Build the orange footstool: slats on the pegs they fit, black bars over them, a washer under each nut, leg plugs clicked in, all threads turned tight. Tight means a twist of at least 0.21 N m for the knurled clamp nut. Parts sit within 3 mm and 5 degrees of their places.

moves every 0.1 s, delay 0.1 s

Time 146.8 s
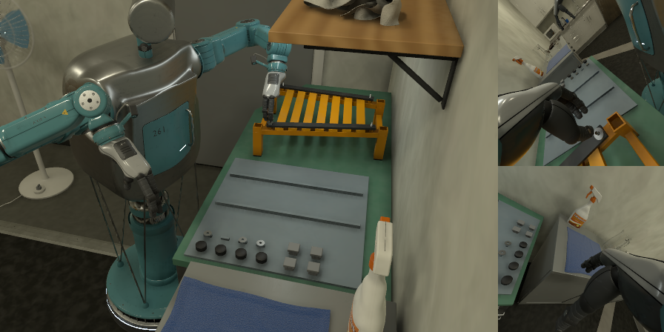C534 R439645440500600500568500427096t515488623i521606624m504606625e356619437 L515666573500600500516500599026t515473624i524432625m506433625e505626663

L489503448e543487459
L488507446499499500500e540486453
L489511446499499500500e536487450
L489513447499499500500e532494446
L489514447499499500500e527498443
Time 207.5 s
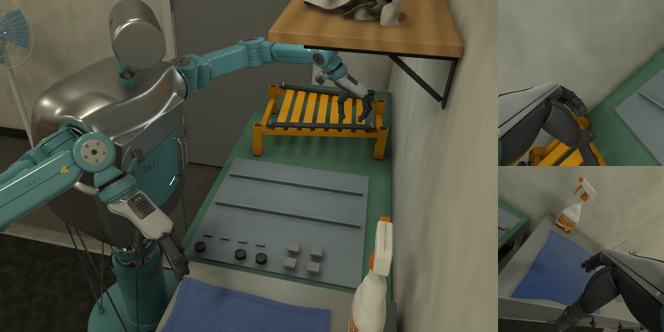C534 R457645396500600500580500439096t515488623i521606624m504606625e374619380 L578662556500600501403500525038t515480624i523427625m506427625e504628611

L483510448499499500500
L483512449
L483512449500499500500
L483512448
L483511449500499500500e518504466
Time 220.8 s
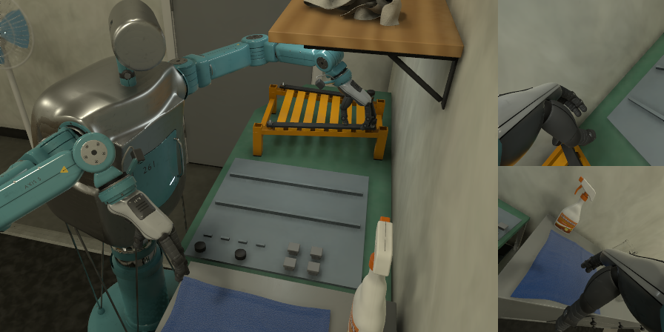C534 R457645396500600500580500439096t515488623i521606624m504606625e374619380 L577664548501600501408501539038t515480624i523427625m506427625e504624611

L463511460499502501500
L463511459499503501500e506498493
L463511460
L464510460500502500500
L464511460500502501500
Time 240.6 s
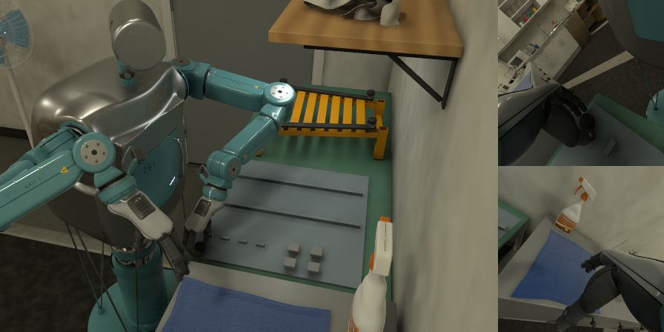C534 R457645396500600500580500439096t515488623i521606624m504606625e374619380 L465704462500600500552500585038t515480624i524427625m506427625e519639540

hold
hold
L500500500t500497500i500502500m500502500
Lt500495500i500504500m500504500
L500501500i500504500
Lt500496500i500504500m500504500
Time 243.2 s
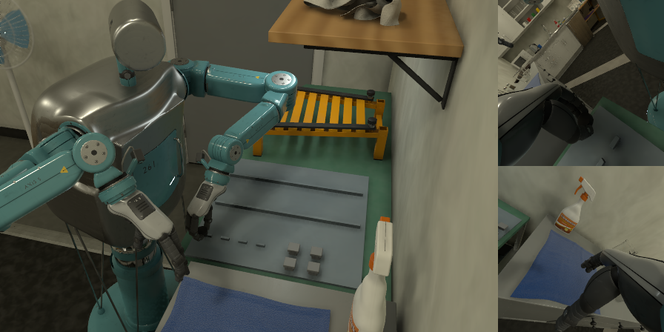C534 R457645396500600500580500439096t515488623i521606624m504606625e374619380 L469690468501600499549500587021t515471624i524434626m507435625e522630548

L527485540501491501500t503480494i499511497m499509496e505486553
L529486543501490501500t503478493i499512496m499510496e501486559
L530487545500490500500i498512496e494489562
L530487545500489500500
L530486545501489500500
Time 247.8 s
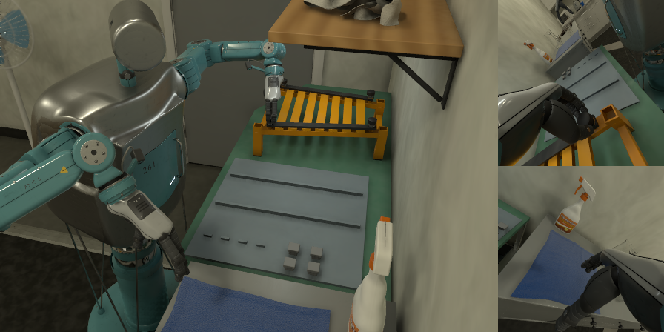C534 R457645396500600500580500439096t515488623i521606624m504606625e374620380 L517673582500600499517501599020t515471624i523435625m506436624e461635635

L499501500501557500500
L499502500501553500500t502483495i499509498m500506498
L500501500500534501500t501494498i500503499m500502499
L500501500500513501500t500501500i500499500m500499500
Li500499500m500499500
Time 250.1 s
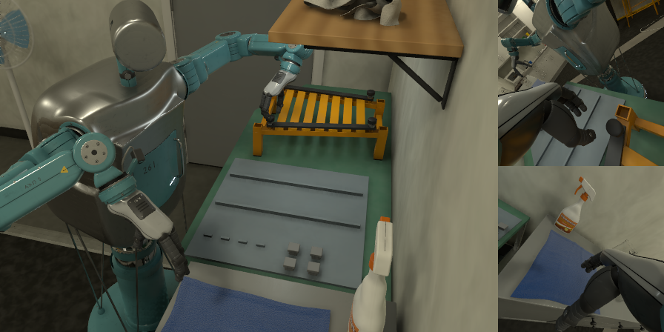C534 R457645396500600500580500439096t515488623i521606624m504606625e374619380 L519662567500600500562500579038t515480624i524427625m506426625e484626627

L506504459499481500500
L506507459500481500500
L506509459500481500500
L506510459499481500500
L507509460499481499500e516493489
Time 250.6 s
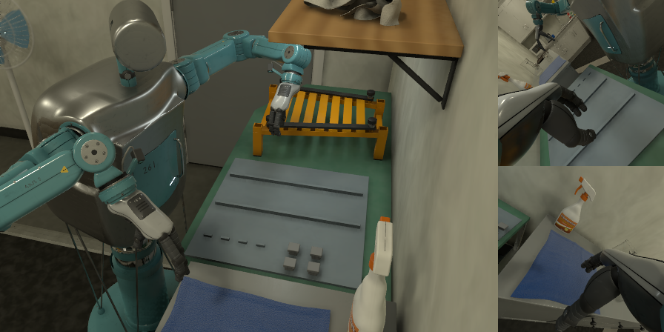C534 R457645396500600500580500439096t515488623i521606624m504606625e374619380 L522665545499600501531499595038t515480624i524427625m506426625e491625622

L507510460499482499500e518491487
L506510459499482499500e519491484
L506510459499481500500
L507509459500481500500
L506510459500481499500
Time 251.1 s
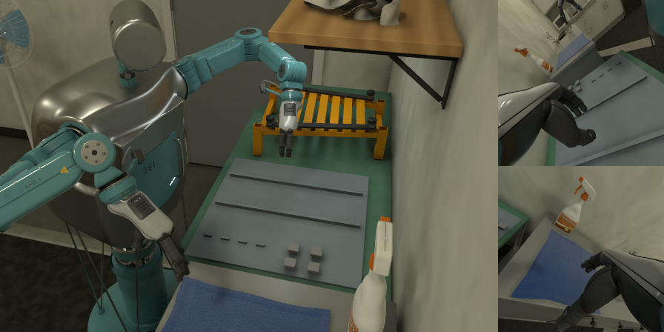C534 R457645396500600500580500439096t515488623i521606624m504606625e374619380 L526670523499600501497499600038t515480624i524427625m506426625e503620612

L506510459499481499500
L506510459499481499500
L507510459499481499500
L507510459500481499500e522492457
L507510459500481500500e520495455
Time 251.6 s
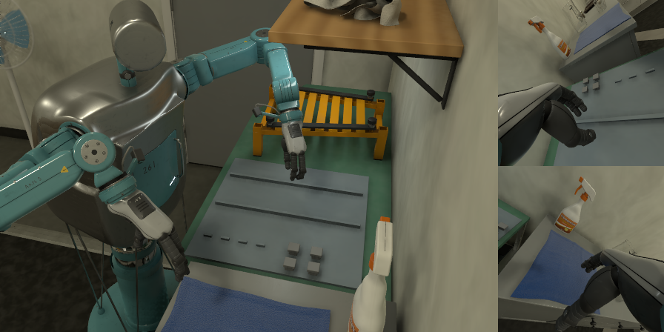C534 R457645396500600500580500439096t515488623i521606624m504606625e374620380 L529675501500600500463499593038t515480624i524427625m506426625e515616593

L507509459499481499500e517499453
L506509459499482499500e514501452
L506509459499482499500e511503450
L507510459500481499500e508505448
L507510459500481499500e504505446
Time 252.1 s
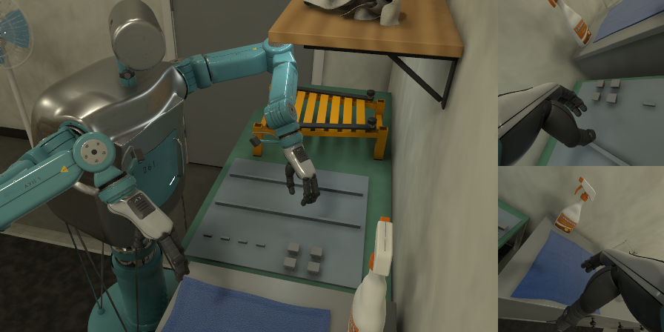C534 R457645396500600500580500439096t515488623i521606624m504606625e374619380 L532680481499600500436500577038t515480624i524427625m506426625e522616572

L507510459500481499500
L507509459500481499500
L507510459500482499500
L507510460500482499500
L506510462500482499500
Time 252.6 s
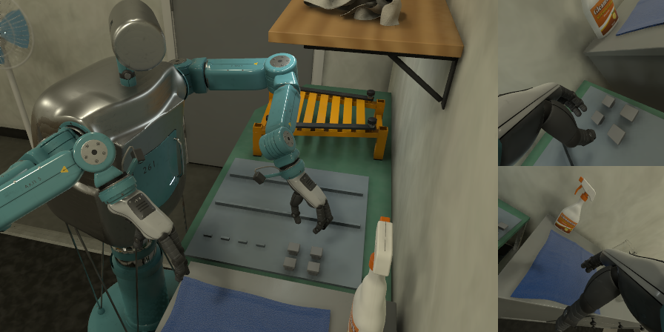C534 R457645396500600500580500439096t515488623i521606624m504606625e374619380 L535685459499600500414499551038t515480624i524427625m506426625e521620543

L505513466500484499500
L504518473500488499500e482513462
L503522484499492499500
L502520493
L501513498
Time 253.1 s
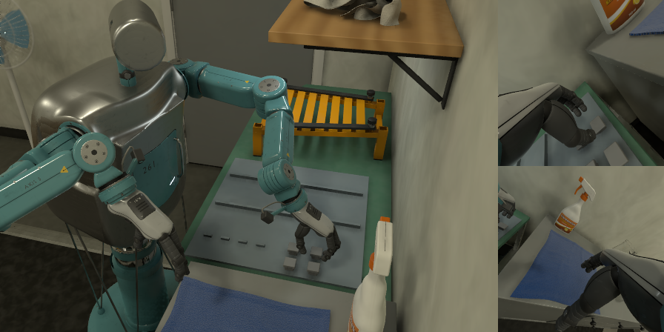C534 R457645396500600500580500439096t515488623i521606624m504606625e374619380 L538694443500600500404500527038t515480624i524427625m506426625e512628521

hold
hold
L501500500
hold
L500501500
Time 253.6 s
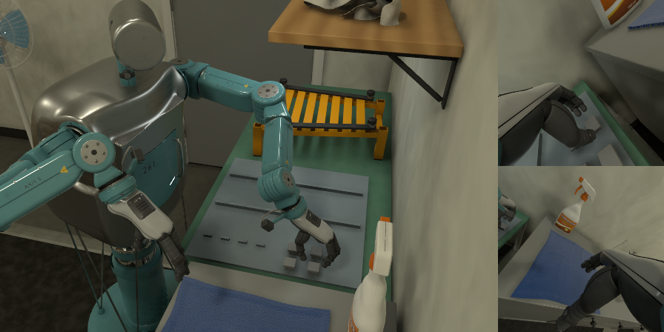C534 R457645396500600500580500439096t515488623i521606624m504606625e374619380 L538696443500600500404500527038t515480624i524427625m506426625e512629521

L500503500
L500506500
L500506500
hold
L500502500
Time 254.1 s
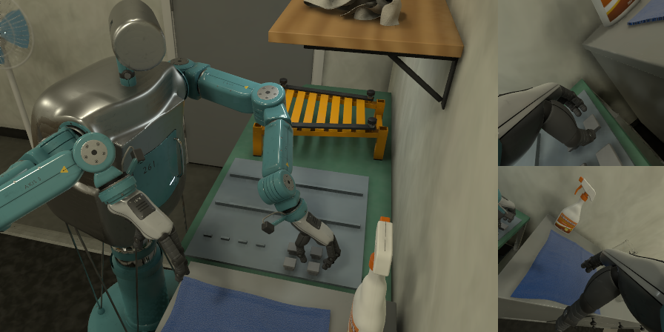C534 R457645396500600500580500439096t515488623i521606624m504606625e374619380 L538698443500600500404500527038t515480624i524427625m506426625e512630521

hold
hold
hold
L500506500500499500500
L500511500e499514500
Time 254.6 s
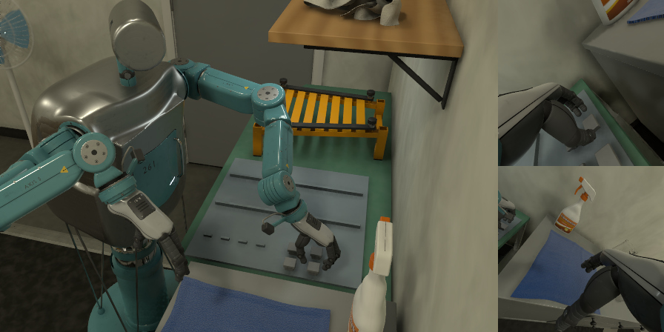C534 R457645396500600500580500439096t515488623i521606624m504606625e374619380 L538699443500600500404500527038t515480624i524427625m506426625e512631521

L500511500
L501507500
hold
L499501500
Lt500497500i500502500m500503500
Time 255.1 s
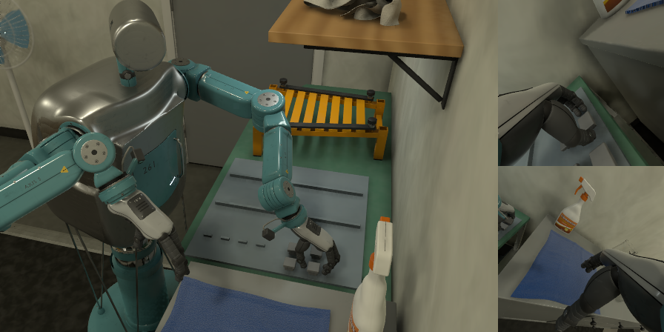C534 R457645396500600500580500439096t515488623i521606624m504606625e374619380 L538703443500600500403500526038t515480624i524427625m506426625e511635520

Lt500495500i500505500m500505500
L500501500m500505500e500505500
Lt500496500i500505500m500505500e500506500
Lt500496500i500505500m500505500
Lt500501500i500505500m500505500
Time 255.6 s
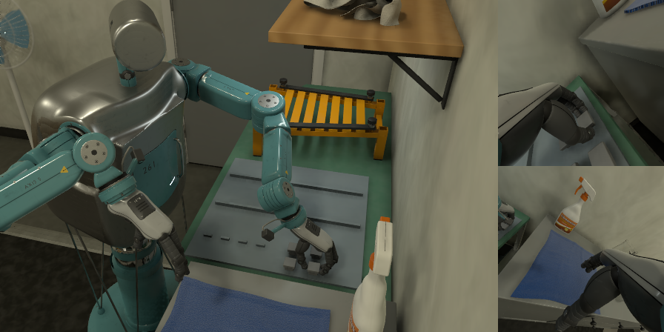C534 R457645396500600500580500439096t515488623i521606624m504606625e374619380 L538703443500600500403500526028t515475624i524432625m506432626e511637521

Lt500495499i499502499m500503499
Lt501483496i499506498m500507497
Lt503471491i498510497m500510495
Lt503470489i498513496m499512494
Lt503471489i498515495m499515494
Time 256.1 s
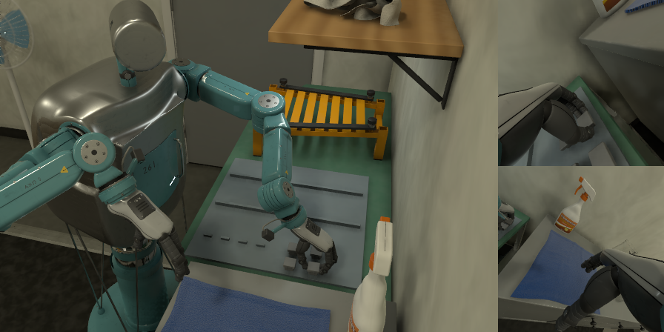C534 R457645396500600500580500439096t515488623i521606624m504606625e374619380 L538703443500600500403500526025t516473624i523433625m507434625e511637521

hold
Lt502472490
hold
hold
L500491500
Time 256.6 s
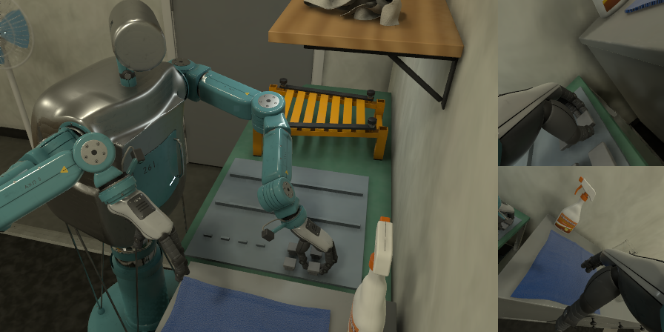C534 R457645396500600500580500439096t515488623i521606624m504606625e374619380 L538703443500600500403500526024t515473624i523434625m506434625e511637521

L500481501
L499472506500501500500
L497469513501504500500
L495473525501508500500
L492481536500511501500e519482543
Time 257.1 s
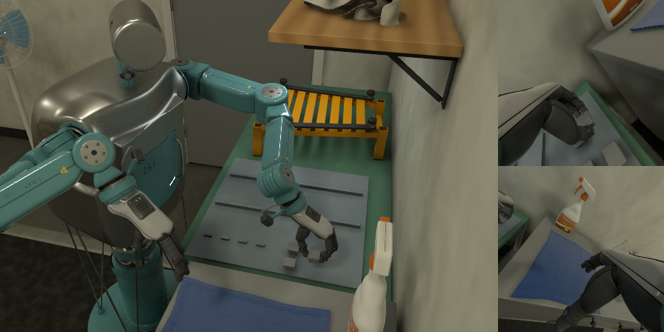C534 R457645396500600500580500439096t515488623i521606624m504606625e374619380 L537691446501600500405501530024t515473624i523434625m506434625e517629529

L490485545500514501500
L489487549500515500500
L489488551501516500500
L489487552501516501500
L488487552501516501500e499488562
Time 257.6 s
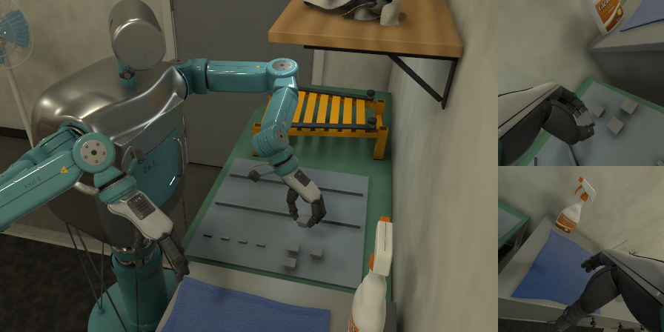C534 R457645396500600500580500439096t515488623i521606624m504606625e374619380 L532683471501600500416501554024t515473624i523434625m506434625e523623560

L488488552501516501500
L488487551501516501500
L488487551500516501500
L488487552500517501500
L489488552501517501500
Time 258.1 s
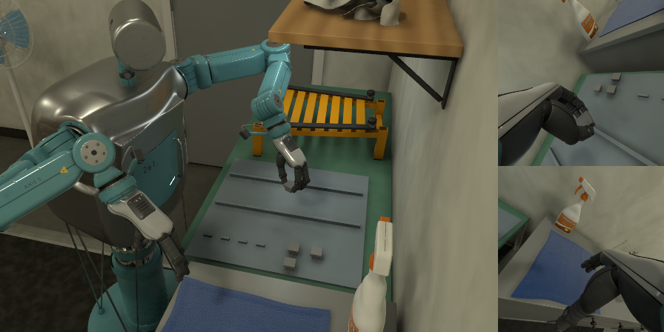C534 R457645396500600500580500439096t515488623i521606624m504606625e374619380 L526676496501600500433501574024t515473624i523434625m506434625e518620587

L489488551501516501500
L489487551501516501500
L489487552500516501500
L489487552500516501500
L489487551501516500500
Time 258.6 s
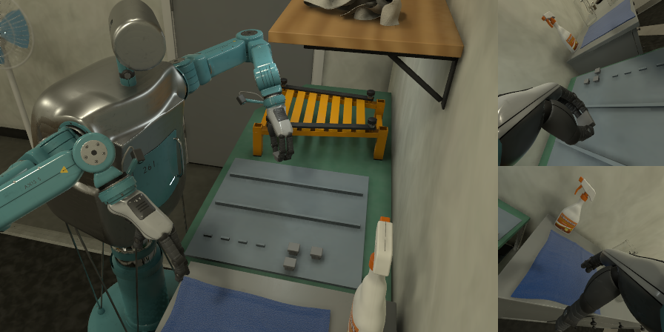C534 R457645396500600500580500439096t515488623i521606624m504606625e374619380 L519669524500600500458500591024t515473624i523434625m506434625e497623618

L489487551501517500500
L488487551500517501500e455516522
L489487552500516501500e460517516
L489489552501516501500e465518510
L489492552501517501500
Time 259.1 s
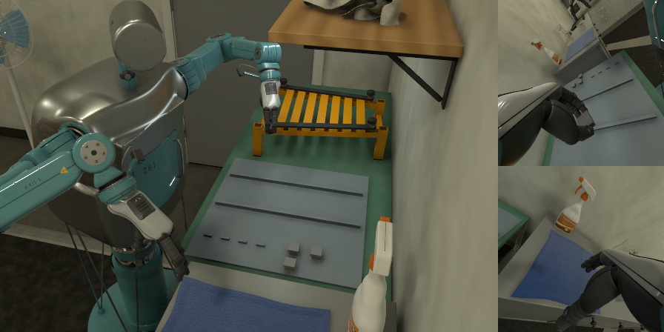C534 R457645396500600500580500439096t515488623i521606624m504606625e374620380 L513662551501600499487501599024t515473624i523434625m506434625e472631632

L489497551501516501500
L490503548501515501500
L492510541501513501500
L493515533501510501500
L496519520501506501500e490507500
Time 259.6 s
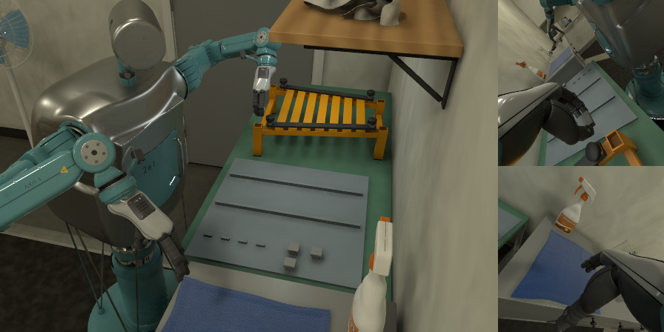C534 R457645396500600500580500439096t515488623i521606624m504606625e374619380 L507663578500600499516501599024t515473624i523434625m506434625e456638635

L499520509501503500500
L500515503
L500509501
L500506500
L500504500
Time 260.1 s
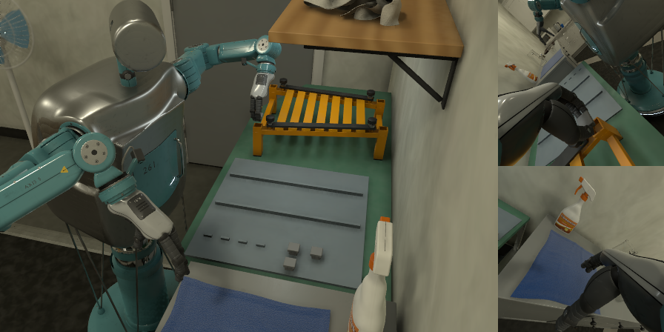C534 R457645396500600500580500439096t515488623i521606624m504606625e374619380 L506670582500600500521500598024t515473624i523434625m506434625e453639635

hold
hold
L500500500
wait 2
L500504501
L500508501500501500500
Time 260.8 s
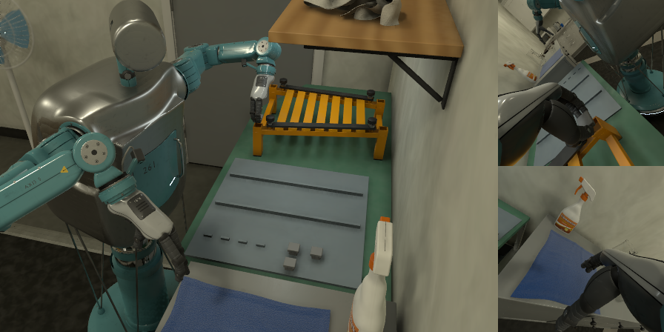C534 R457645396500600500580500439096t515488623i521606624m504606625e374619380 L506672582500600500521500598024t515473624i523434625m506434625e453640635

L500509501
L500508500
L500507500
L500507500
L500507500
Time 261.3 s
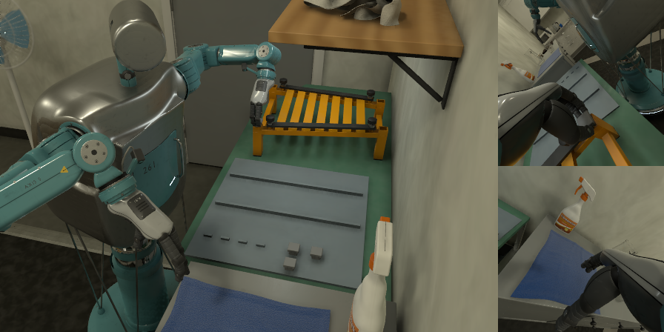C534 R457645396500600500580500439096t515488623i521606624m504606625e374619380 L506676582500600500522500598024t515473624i523434625m506434625e452640635

L500508500
L500508500
L500509500t501471489i499514496
L501511500
L501511501
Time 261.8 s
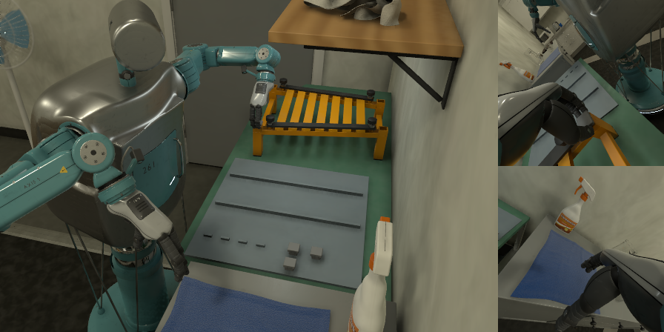C534 R456645396500600500580500439096t515488623i521606624m504606625e374619380 L506678582500600500521500598024t515473624i524434625m506434625e452639635

Lt503471490i498514496
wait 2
L500505500
L500502500
L501499501
L500497501
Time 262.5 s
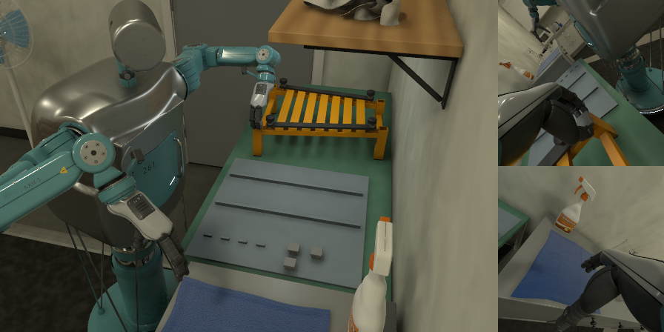C534 R457645396500600500580500439096t515488623i521606624m504606625e374620380 L506678582500600500522500598024t515473624i524434625m506434625e452639635

Le501503499
L500498500
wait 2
Lt501485496i499508498m500508497
Lt500499500i500500501m500501500
Lt500501500i500499500m500499500
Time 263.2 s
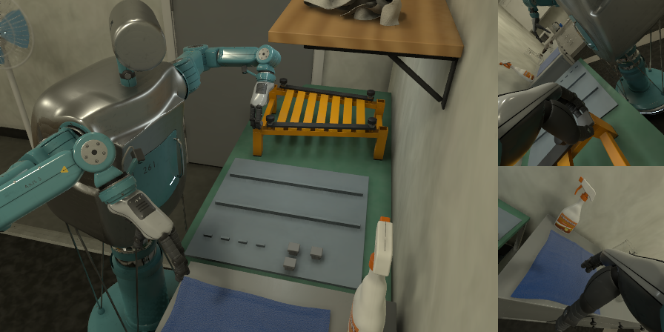C534 R457645396500600500580500439096t515488623i521606624m504606625e374619380 L506678582500600500522500598025t515473624i524434625m506433626e452640635

Lt500501500i500498500m500498500
Lt500501499i500498499m500498499
Lt500502499i500498499m500498499
Lt500505500i500496500m500496500
Lt500504500m500497500
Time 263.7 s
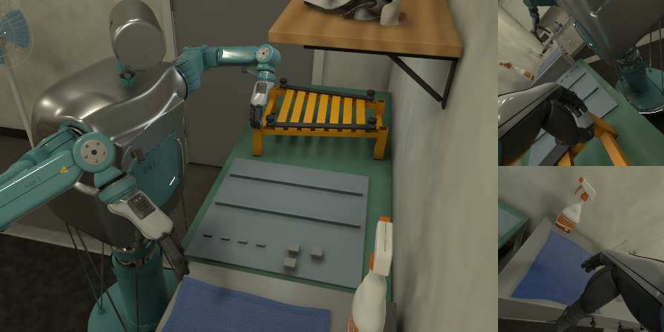C534 R457645396500600500580500439096t515488623i521606624m504606625e374619380 L506677582500600500522500598032t515477624i524430625m506430625e452640635

Li499498500
Lt500500501
hold
L500499500t500499500
L500496500t500501500i500499500m500499500
L500490500
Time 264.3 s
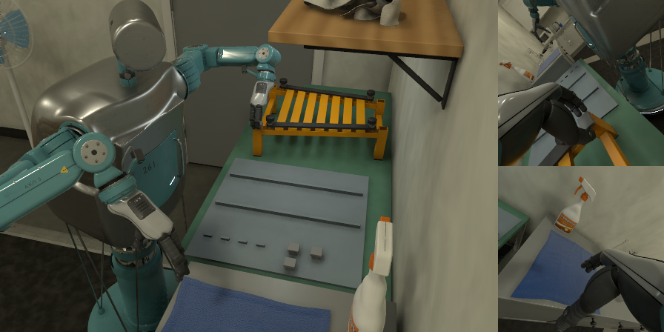C534 R457645396500600500580500439096t515488623i521606624m504606625e374619380 L506677582500600500522500598036t515479625i523428625m507428625e452640635

L501481498t500501500
L501471495500499500500
L502470486500496500500
L505477473500491500500
L508487460500487501500e521494498
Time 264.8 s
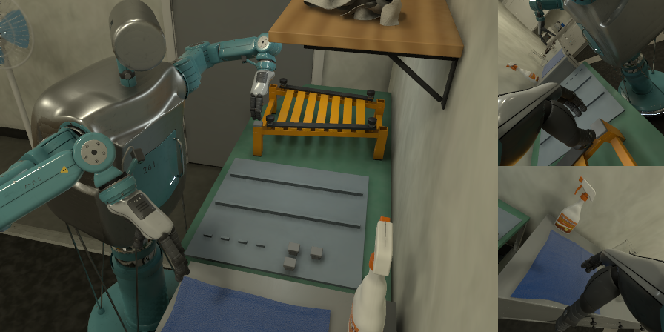C534 R457645396500600500580500439096t515488623i521606624m504606625e374619380 L507665578501600500517500599038t515480625i524427625m507427625e457637635

L509494452499484501500e525493496
L510500447499483500500
L510507446499483499500
L511511446499483499500
L511512446499482500500
